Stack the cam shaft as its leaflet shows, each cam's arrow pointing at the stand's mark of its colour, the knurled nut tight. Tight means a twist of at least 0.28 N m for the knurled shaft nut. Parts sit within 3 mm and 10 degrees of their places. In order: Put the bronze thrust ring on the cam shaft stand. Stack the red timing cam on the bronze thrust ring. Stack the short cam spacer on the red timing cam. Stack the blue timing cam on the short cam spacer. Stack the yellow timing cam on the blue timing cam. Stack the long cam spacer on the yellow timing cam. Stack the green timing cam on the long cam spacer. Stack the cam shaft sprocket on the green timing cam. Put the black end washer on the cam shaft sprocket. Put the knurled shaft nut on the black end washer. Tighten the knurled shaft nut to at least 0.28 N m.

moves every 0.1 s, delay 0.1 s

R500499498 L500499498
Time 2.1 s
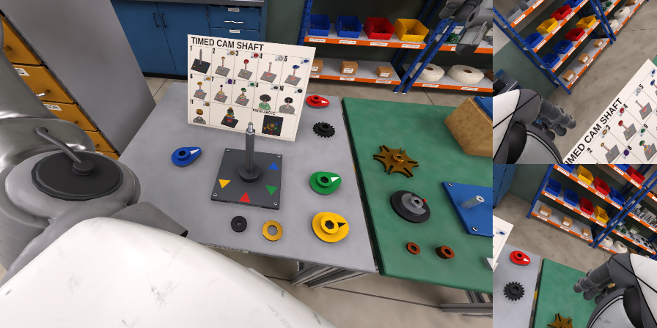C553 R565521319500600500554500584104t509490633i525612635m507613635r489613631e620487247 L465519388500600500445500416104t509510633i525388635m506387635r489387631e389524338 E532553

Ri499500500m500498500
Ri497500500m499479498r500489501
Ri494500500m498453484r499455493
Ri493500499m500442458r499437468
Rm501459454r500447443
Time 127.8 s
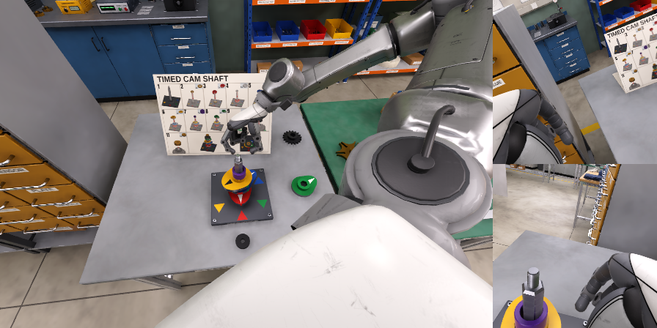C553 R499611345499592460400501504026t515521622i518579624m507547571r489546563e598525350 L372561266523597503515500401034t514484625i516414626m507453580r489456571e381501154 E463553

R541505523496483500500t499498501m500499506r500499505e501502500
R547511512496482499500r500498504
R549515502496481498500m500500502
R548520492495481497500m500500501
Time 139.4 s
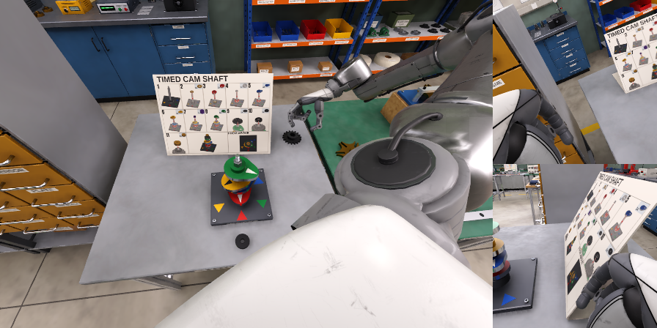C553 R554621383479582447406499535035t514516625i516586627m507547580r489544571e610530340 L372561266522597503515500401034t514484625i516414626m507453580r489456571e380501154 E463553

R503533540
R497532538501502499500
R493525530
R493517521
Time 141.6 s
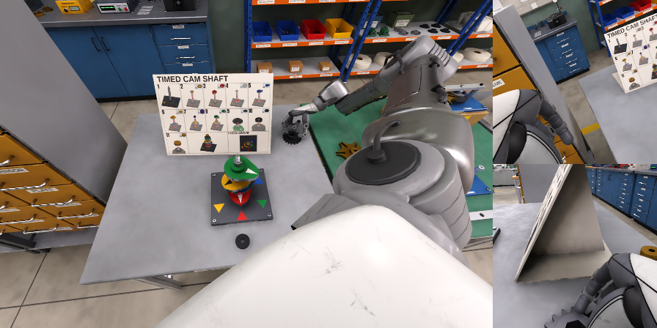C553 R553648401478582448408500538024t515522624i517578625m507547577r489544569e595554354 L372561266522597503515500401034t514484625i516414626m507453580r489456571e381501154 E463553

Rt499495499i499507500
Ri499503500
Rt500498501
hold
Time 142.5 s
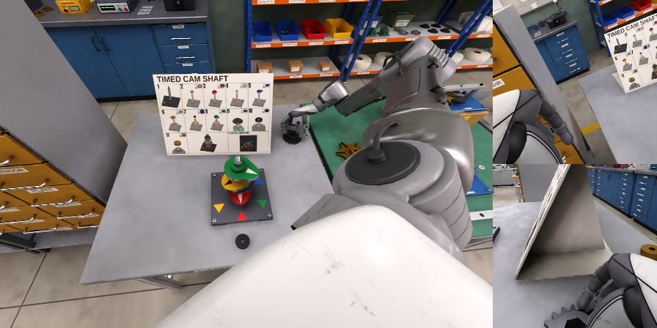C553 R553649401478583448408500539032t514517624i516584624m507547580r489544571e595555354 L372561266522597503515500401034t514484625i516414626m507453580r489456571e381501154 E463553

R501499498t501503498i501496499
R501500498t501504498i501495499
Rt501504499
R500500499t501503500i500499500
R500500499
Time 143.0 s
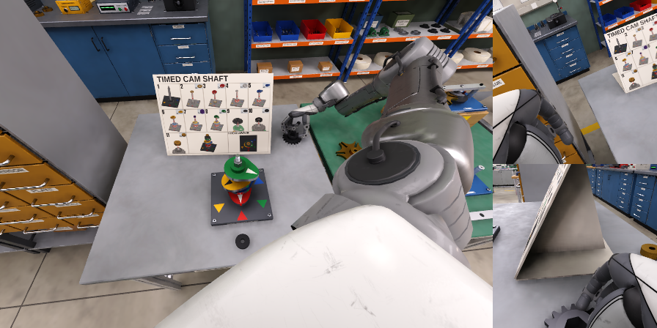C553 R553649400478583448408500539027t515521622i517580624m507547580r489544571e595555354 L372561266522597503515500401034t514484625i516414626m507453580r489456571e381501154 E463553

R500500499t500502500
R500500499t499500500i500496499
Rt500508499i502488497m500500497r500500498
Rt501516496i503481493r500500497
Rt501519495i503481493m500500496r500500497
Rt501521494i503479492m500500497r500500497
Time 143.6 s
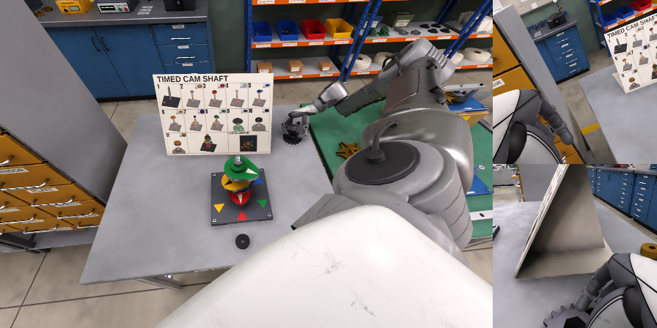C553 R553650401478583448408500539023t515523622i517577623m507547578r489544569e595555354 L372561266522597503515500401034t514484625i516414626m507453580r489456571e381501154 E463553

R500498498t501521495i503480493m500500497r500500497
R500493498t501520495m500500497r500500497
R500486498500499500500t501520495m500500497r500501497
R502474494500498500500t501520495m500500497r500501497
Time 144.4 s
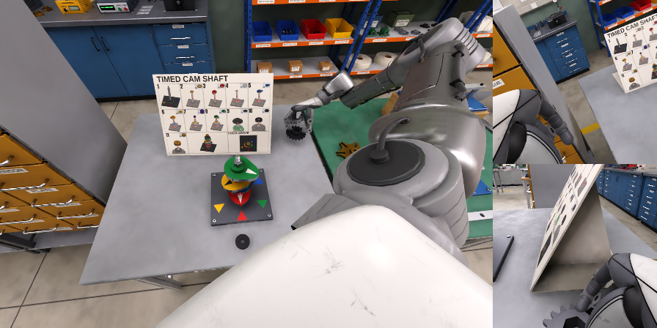C553 R554639397481583447406500534022t515523622i517577623m507547571r489545562e600544350 L372561266522597503515499401034t514484625i516414626m507453580r489456571e381501154 E463553

R493456461499484500500t501520495m500501498r500501499
R485457462499484500500t501520495
R479459463499484500500t501520494
R473461465499484501500t501521494
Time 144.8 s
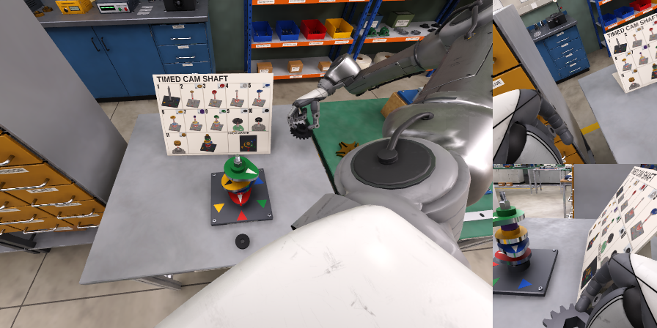C553 R552620380495583445401501511023t515523622i517576623m507548568r489546560e607531343 L372561266522597503515499401034t514484625i516414626m507453580r489456571e380501154 E463553

R468463467499484501500t501520494
R463466468499484500500t501520495e493491504
R460468469499485500500t501520495e487493510
R456470471499485500500t501520495
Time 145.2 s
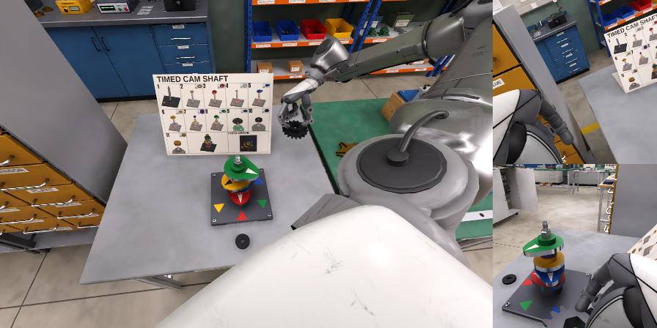C553 R540606366508583445401501488023t515523622i517576623m507548567r489546560e607526341 L372561266522597503515499401034t514484625i516414626m507453580r489456571e380501154 E463553

R454473472499485500500t501520494
R452476474499484500500t501521494
R451479476499484501500t501521494
R450482478499485501500t501520495
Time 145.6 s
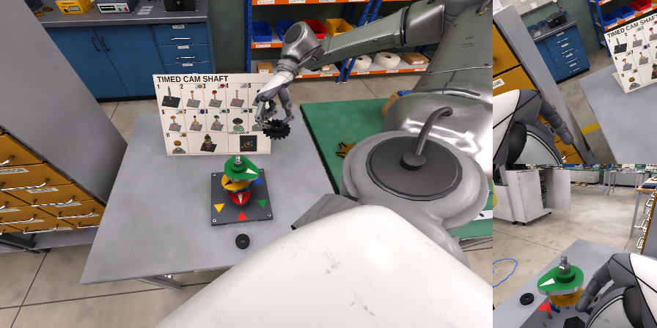C553 R521595356520583448406501466023t515523622i517576623m507548567r489546560e599525348 L372562266522597503515499401034t514484625i516414626m507453580r489456571e381501154 E463553

R451485479499486500500t501520495
R460489483500489500500t501520495
R472492489500492501500t501521494e471499514
R487495494t501520494e483498507
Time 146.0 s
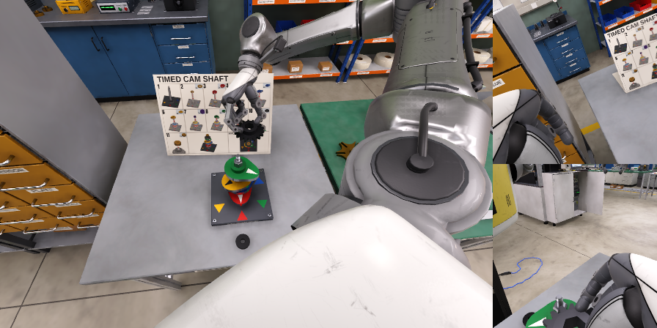C553 R502589348531582452415501447023t515523622i517576623m507548567r489546560e583526359 L372562266522597503515499401034t514484625i516414626m507453580r489456571e381501154 E463553

Rt501520494
R501499499t501520495
Rt501520495
Rt501520495
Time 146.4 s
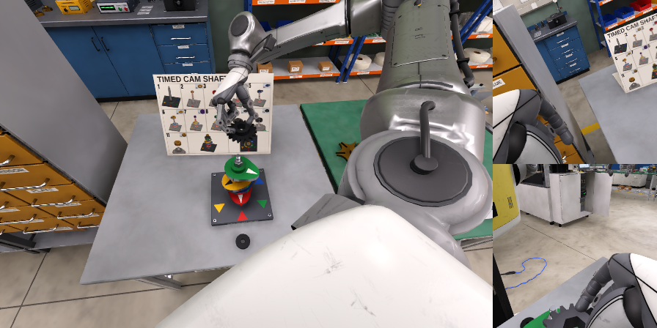C553 R499589347532582453417500445023t515523622i517576623m507548567r489546560e579526361 L372561266522597503515500401034t514484625i516414626m507453580r489456571e381501154 E463553

Rt501520494
Rt501520494
R501499500t501520494
Rt501520495
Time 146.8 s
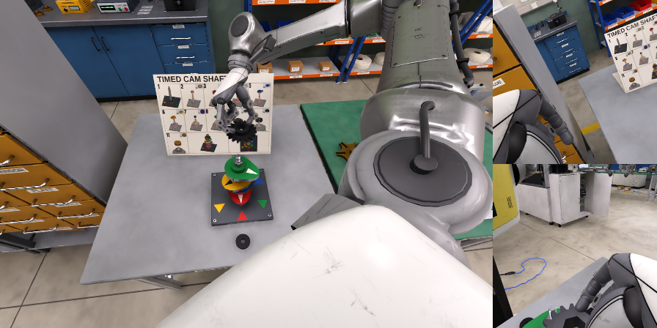C553 R498589347531582453417500445023t515523622i517576623m507548567r489546560e580526361 L372562266523597503515500401034t514484625i516414626m507453580r489456571e381501154 E463553

Rt501520495
Rt501520495
Rt501520494
R500499493t501520494
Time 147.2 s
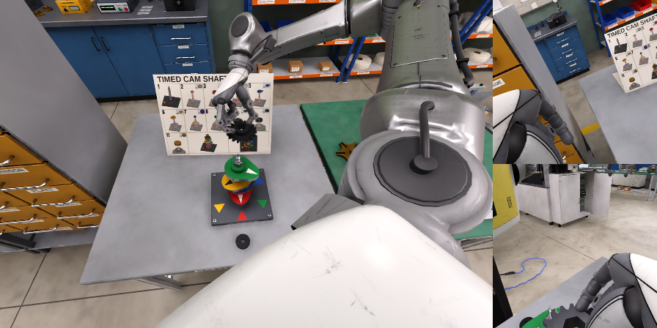C553 R499589347531582453417500445023t515523622i517576623m507548567r489546560e579526361 L372562266522597503515500401034t514484625i516414626m507453580r489456571e381501154 E463553

R498500483t501520494
R497501474t501520495
R496502468t501520495
R497506469t501520495
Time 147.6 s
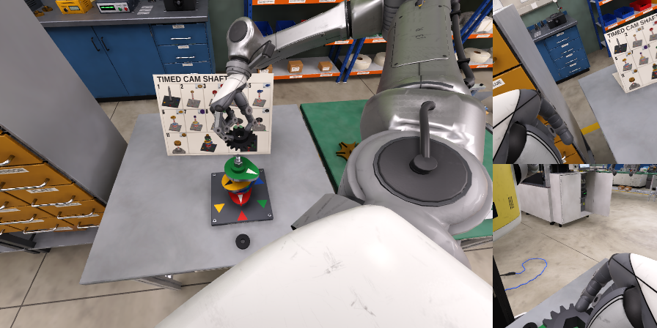C553 R497590340532582453417501445023t515523622i517576623m507548567r489546560e580526360 L372562266523597503515500401034t514484625i516414626m507453580r489456571e381501154 E463553

R497512475499501501500t501520494
R499518484t501520494
R500520493t501520494
R501518498t501520495
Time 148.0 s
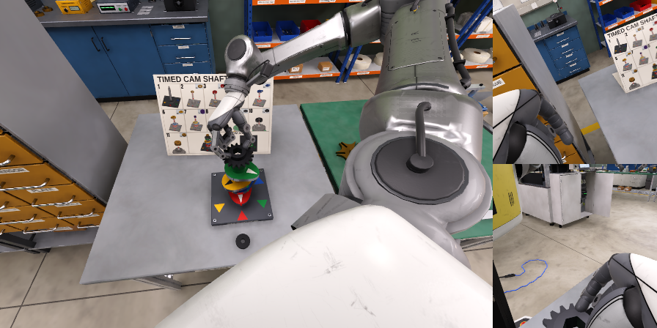C553 R496596331531582452416500445023t515523622i517577623m507548567r489546560e580528361 L372562266523597503515500401034t514484625i516414626m507453580r489456571e381501154 E463553

R501514499t501520495
R501510499501500500500t501520495
R500510499t501521495
R500507499t501521494
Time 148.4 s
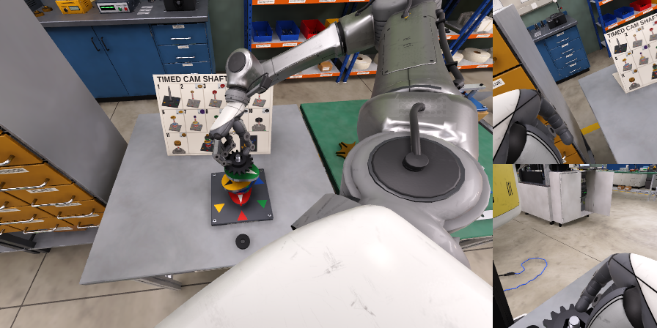C553 R496602331531582453416500445023t515523622i517576623m507548567r489546560e579531362 L372562266522597503515500401034t514484625i516414626m507453580r489456571e381501154 E463553

R500503499t501521494
Rt501521494
Rt501521495
Rt501521495
Rt501511498i502490497
Rt500500499i500499500
R498497504t500499500i500501500
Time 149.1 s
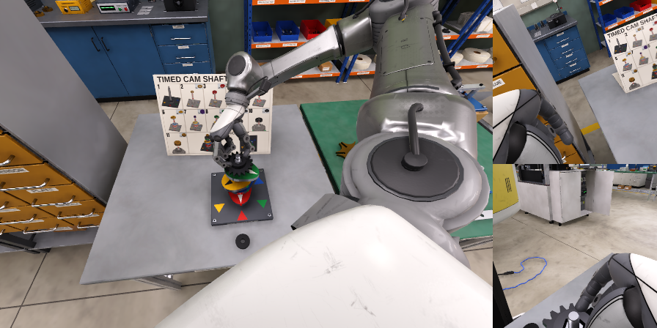C553 R496604331531583453416500445023t515523622i517576623m507548567r489546560e578532363 L372562266523597503515500401034t514484625i516414626m507453580r489456571e381501154 E463553

R493494511
R487490518t500499500i500501500
R484488521500499499500t500498500i500503500m500499503r500499502
R478489519500496499500t499495503i499507502m500499506r500499506
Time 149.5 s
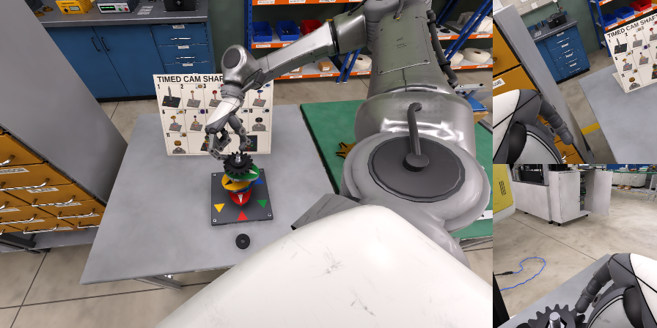C553 R492601337531582453416500445025t515521622i517578623m507548568r489546560e575532364 L372562266523597503515500401034t514484625i516414626m507453580r489456571e381501154 E463553

R472491515501492500500i499507503m500500506r500499506e460499511
R465494508501488500500m500500507r500499506
R460498501500484500500t500498501m500500506r500499505
R458501495500482500500m500499505r500499504
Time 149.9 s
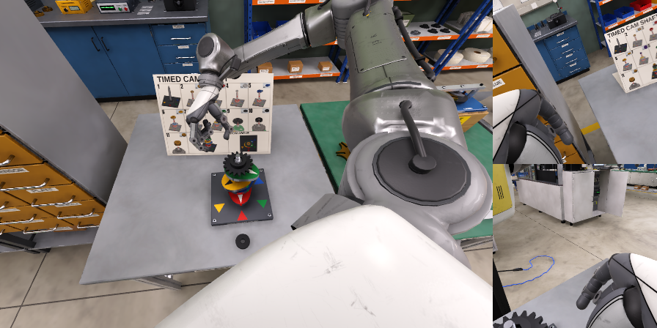C553 R480598343538582457424501435033t514517625i516585626m507547576r489545567e560531368 L372561266522597503515500401034t514484625i516414626m507453580r489456571e381501154 E463553

R459502491501481500500m500500503r500499503
R462504486501481501500
R464506481501481501500m500500501
R468508476501481500500
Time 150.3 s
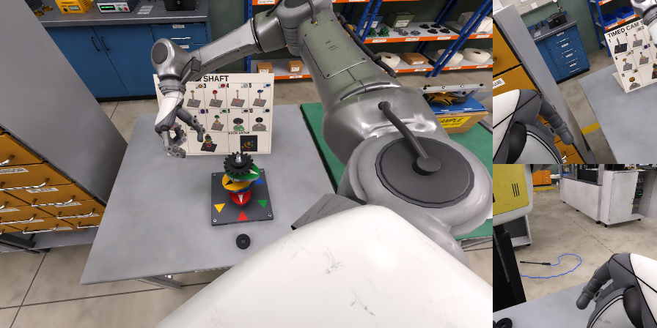C553 R463600340548582469445500416034t514516625i516585626m507547580r489543571e535535370 L372562266522597503515500401034t514484625i516414626m507453580r489456571e382501154 E463553

R473510471500481500500
R480512467500481500500
R486513464500482501500
R494515462501482501500
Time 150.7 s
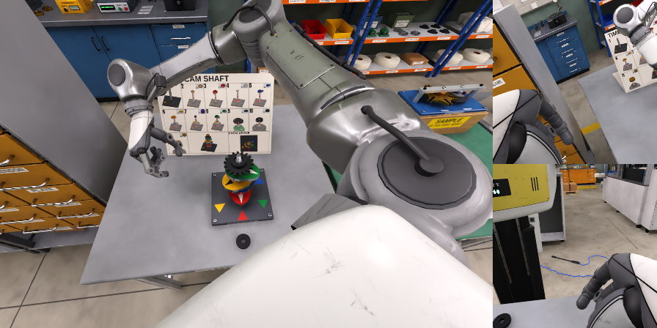C553 R452604328555582483470500404034t514516625i516585626m507547580r489543571e512539367 L372562266523597503515500401034t514484625i516414626m507453580r489456571e382501154 E463553

R500517462501481501500
R506517463500481500500
R511517464500482500500
R517518465500482500500
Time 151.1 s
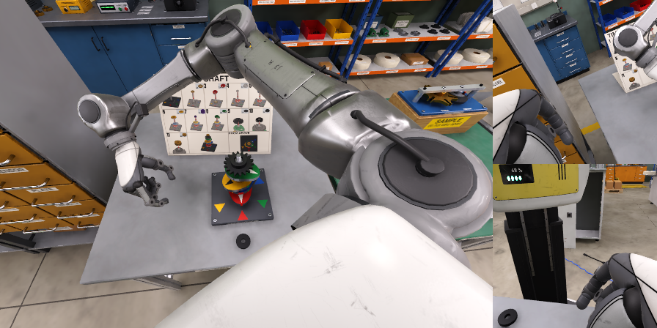C553 R452612313557582499498501400034t514516625i516585626m507547580r489543571e498543361 L372562266523597503515500401034t514484625i516414626m507453580r489456571e382501154 E463553

R520519467500481500500e478507487
R523519470499481500500e480507487
R526519472499482500500
R529519475499482501500
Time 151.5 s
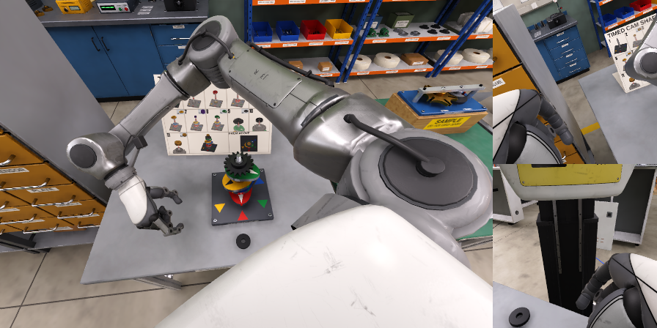C553 R458619302556582513522501402034t514516625i516585626m507547580r489543571e489546356 L372562266523597503515500401034t514484625i516414626m507453580r489456571e382501154 E463553

R532520478500482501500
R533519481500482500500
R534519483500482500500
R535519487500481500500
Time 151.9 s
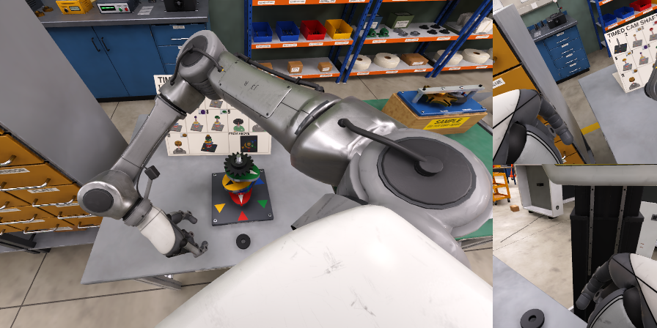C553 R472629292549582529550501413034t514516625i516585626m507547580r489543571e484550352 L372562266523597503515500401034t514484625i516414626m507453580r489456571e382501154 E463553

R537520490500481500500
R537519493499482500500
R537518495499482500500
R533515498500485500500
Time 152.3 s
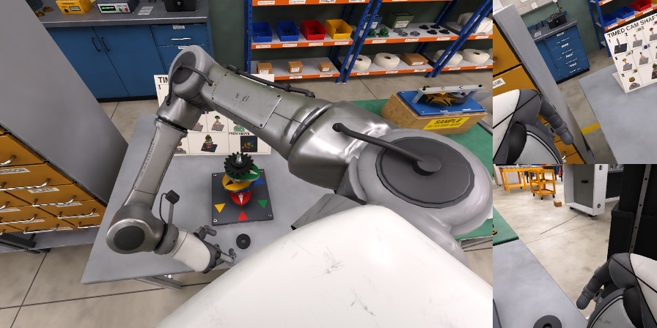C553 R485637288540582540569501428034t514516625i516585626m507547580r489543571e479555348 L372562266523597503515500401034t514484625i516414626m507453580r489456571e382501154 E463553

R525511499500489500500
R515507500500493500500
hold
hold
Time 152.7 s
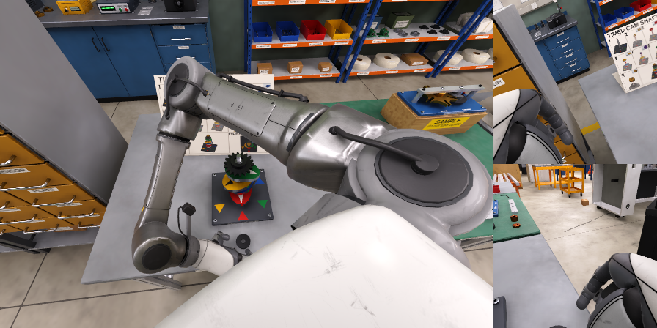C553 R495642288532582547582501442034t514516625i516585626m507547580r489543571e476559345 L372562266523597503515500401034t514484625i516414626m507453580r489456571e381501154 E463553

hold
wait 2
R503500500
hold
hold
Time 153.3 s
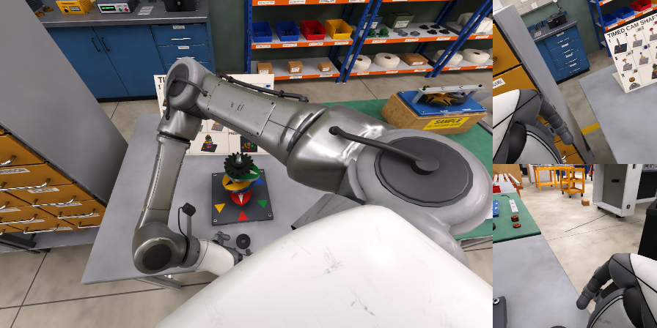C553 R495642288532582547581501442034t514516625i516585626m507547580r489543571e476559345 L372562266523597503515500401034t514484625i516414626m507453580r489456571e381501154 E463553

hold
R506505506t500501500
R510512513499500499500
R510516514
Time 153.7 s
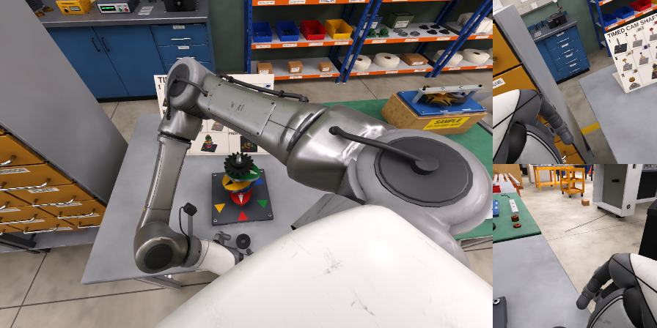C553 R496643288532582547581501442034t514516625i516585626m507547580r489543571e477559346 L372562266523597503515500401034t514484625i516414626m507453580r489456571e381501154 E463553

R507517511
R504516505
R502513501
hold
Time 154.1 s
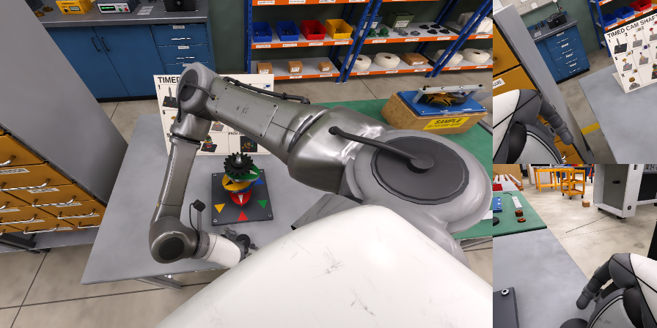C553 R499650293533582546581499442033t514516625i516585626m507547580r489543571e480563348 L372562266523597503515500401034t514484625i516414626m507453580r489456571e381501154 E463553

hold
R502501500
hold
Rt500501498i500499498
R501502500499501500500t501504497i501495497
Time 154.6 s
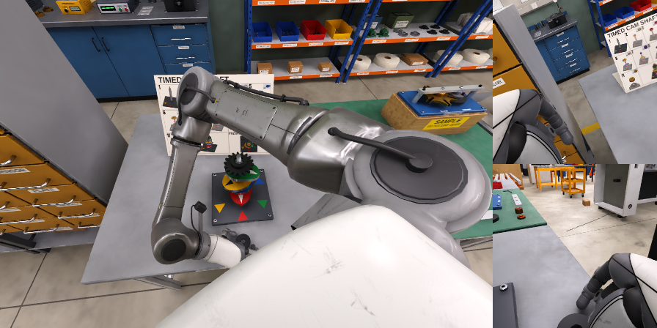C553 R499652293533582546581500442033t514516625i516585626m507547580r489543571e480565347 L372562266523597503515500401034t514484625i516414626m507453580r489456571e381501154 E463553

R501503500
Rt501503499i501495499
R501501499t500502500i500495500
R501501499t500503500i500495500
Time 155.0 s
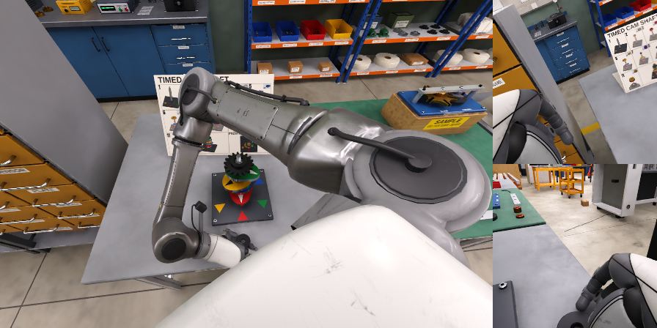C553 R499653293533583545581499441027t515520622i517579623m507547580r489543571e481565348 L372562266523597503515500401034t514484625i516414626m507453580r489456571e381501154 E463553

R501502500t501503501i499500500
Rt500502500i501497499
Rt500509499i501490497m500500497r500500497
Rt501515497i503483494
Rt501516497i503483494m500500496r500500497
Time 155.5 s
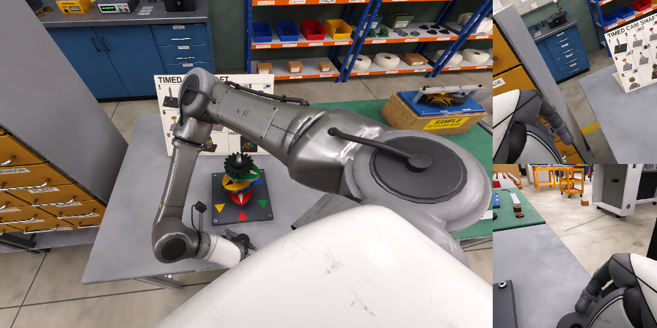C553 R499653293533583545581500441024t515521621i517576623m507547579r489543570e481565348 L372562266523597503515500401034t514484625i516414626m507453580r489456571e381501154 E463553

Rt501518497i503483494m500500497r500500497
R501500500t501518497m500500497r500500497
R501496500t501518497m500500497r500500497
R500490499t501517497m500500497r500501497
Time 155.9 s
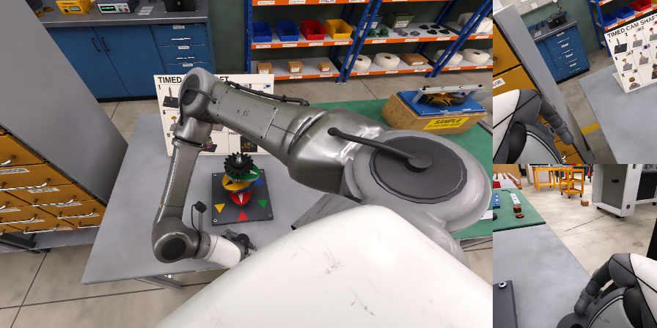C553 R499653293533583545581499441022t515523621i518574623m507547575r489543566e481565348 L372562266523597503515500401034t514484625i516414626m507453580r489456571e381501154 E463553

R495479499500503501500t501517496i502485495m500500497r500501497
R488471498500507500500t500511498i501491499m500500497r500501497
R479471499500512500500t499493504i498509507m500500499r500501500
R483483500501509500500t498494504i498508506m500500509r500499509
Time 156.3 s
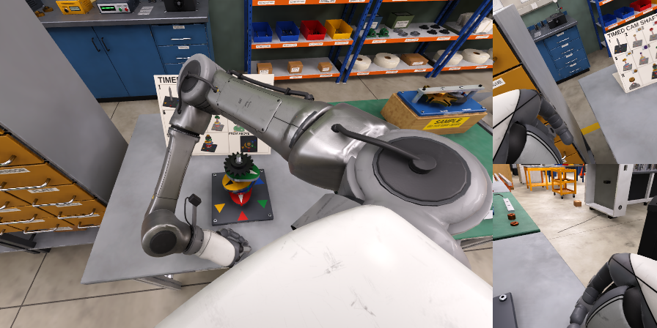C553 R495644293536583542577499436000t519543618i520556618m507547571r489545562e481559350 L372562266523597503515500401034t514484625i516414626m507453580r489456571e381501154 E463553

R493494501501504500500t499497503i499504504
Rt500503501i500497501
Ri500496500
Rt501504500i501495500
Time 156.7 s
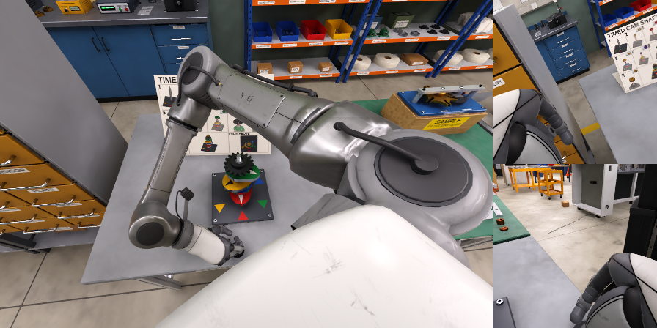C553 R492641293539583541573500431000t518538622i519562624m507547579r489543571e482557351 L372562266523597503515500401034t514484625i516414626m507453580r489456571e382501154 E463553

Rt501505500i501495500
Ri501495500
Rt499497500i499504500
R500500497500502500500t499493500i499509500
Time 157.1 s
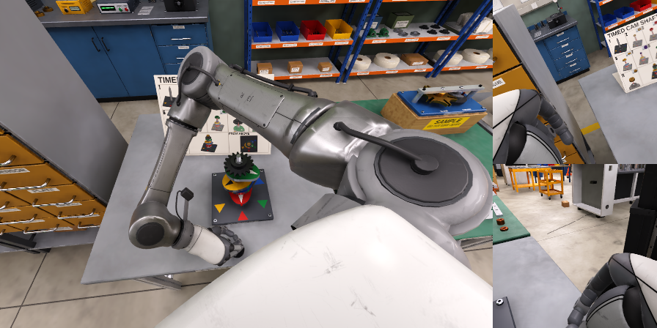C553 R492641293539583541573500431000t518543622i520557624m507547580r489543571e482557351 L372562266523597503515500401034t514484625i516414626m507453580r489456571e382501154 E463553

R499500495500505500500t498490500i498512500
R499500492500508500500t498489500i498511500
R498501491500510500500t498489500i498511500
R498501490500510500500t498489500i499511500
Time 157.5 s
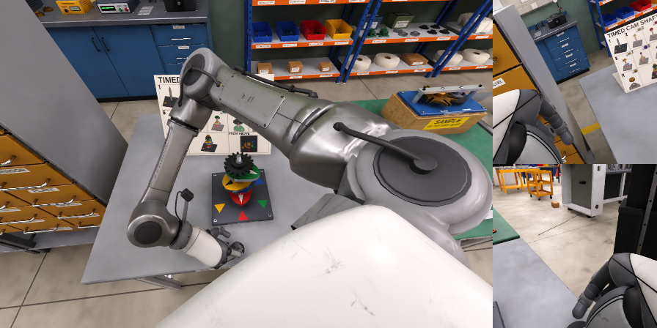C553 R491641290542583538567500425012t516531622i518571624m507547580r489543571e483558351 L372562266523597503515500401034t514484625i516414626m507453580r489456571e381501154 E463553

R498501490500511500500t498489501i499511500
R498501490500511501500t498491502i499508501
R498501490500510501500
R498501492500508500500
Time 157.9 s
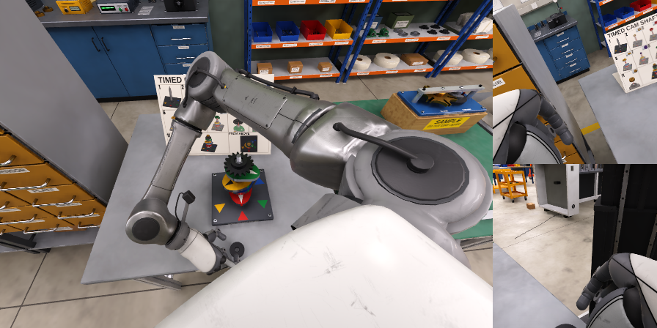C553 R490642286547583532556500417029t514520623i516583624m507547580r489543571e485560352 L372562266523597503515500401034t514484625i516414626m507453580r489456571e382501154 E463553

R499500494500506500500
R500500497
hold
hold
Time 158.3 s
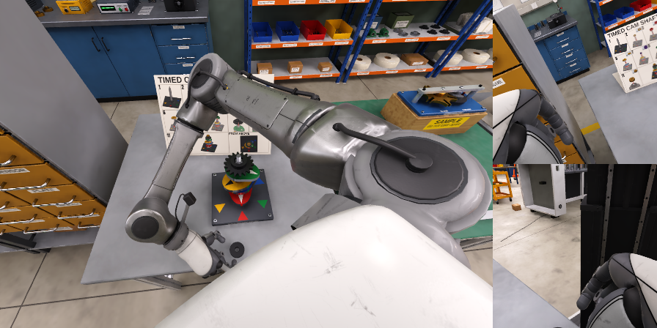C553 R489642284550582528548500412032t514517624i516584625m507547580r489543571e486561353 L372562266523597503515500401034t514484625i516414626m507453580r489456571e381501154 E463553

R503500500
R508506504
R514512508
R514516508499500500500
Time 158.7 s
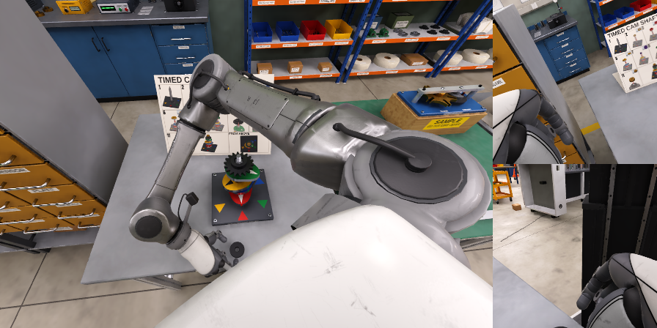C553 R491644285550582527548500412032t514517624i516584625m507547580r489543571e487562354 L372562266523597503515500401034t514484625i516414626m507453580r489456571e382501154 E463553

R511518506
R506516503
R503512501
R502507500
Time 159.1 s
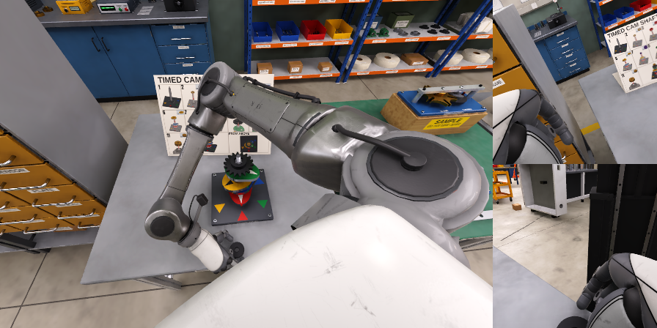C553 R494651287550583527548499412032t514517624i516584625m507547580r489543571e490566355 L372562266523597503515500401034t514484625i516414626m507453580r489456571e381501154 E463553

hold
R501500500
hold
Rt500501498i500498498
R501501500t501504498i501495498
Ri501495499
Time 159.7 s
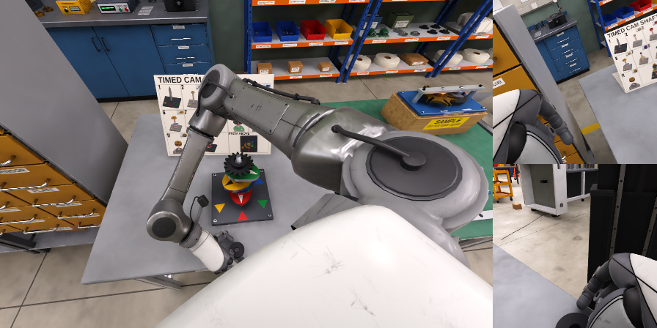C553 R494652287549583527548500412032t514517624i516584625m507547580r489543571e490567354 L372562266523597503515500401034t514484625i516414626m507453580r489456571e381501154 E463553

R501501500t501504499i501495500
R501501500i500495500
R501501500t500502500i500495500
R501501500501500501500t501502500i500501500
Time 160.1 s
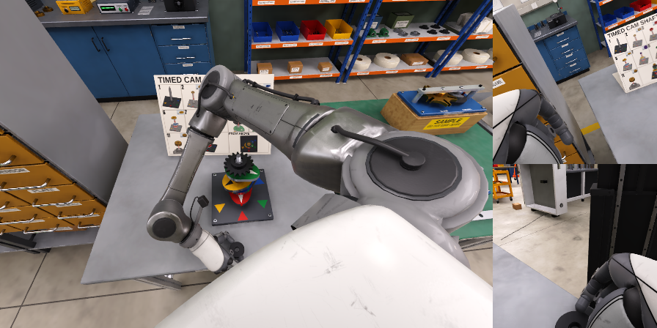C553 R494653287550583527548499412024t515522622i517577623m507547580r489543571e490568354 L372562266523597503515500401034t514484625i516414626m507453580r489456571e381501154 E463553

Rt500501500i500498499
Rt500505499i501494498m500500498r500500498
Rt500508499i501489497m500500496r500500497
Rt500509499r500500497
